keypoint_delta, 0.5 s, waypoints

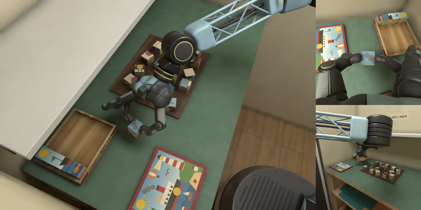R -64 637 326, -46 71 -54, -77 -2 64, 32, tips 0 -29 158, 30 113 167, 0 26 160, -30 110 167. Camera 738, 1 84 54, 100 -1 0

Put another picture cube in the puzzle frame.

R455501472445498542485498538t500501500i500504497m500497499r500500500
